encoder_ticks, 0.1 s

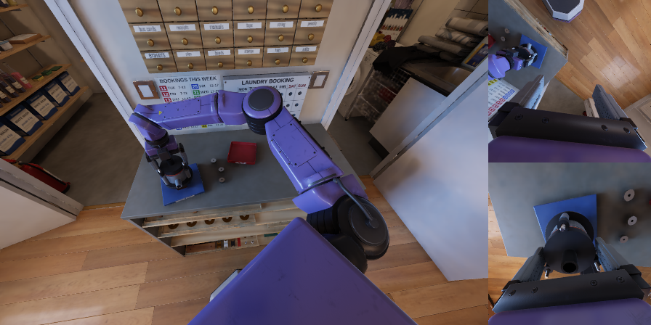R joints 107 18 65 70 85 93 35, 592 -89 135, -1 0 -100, -28 -96 0, 94. L joints 152 -1 14 47 43 -133 61, 540 171 484, 0 0 -100, 0 100 0, 94. Torso joints 779. Base. Head -40 50. Camera 109 -49 630, 49 -41 -77, -64 -77 0
3264,2248,2785,2842,3013,3107,2442,94,3780,2032,2208,2588,2542,536,2737,94,779,0,0,2048,1594,2622

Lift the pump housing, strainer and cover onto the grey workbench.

3235,2247,2781,2842,3006,3077,2459,94,3780,2032,2208,2589,2542,536,2737,94,779,0,0,2048,1595,2622
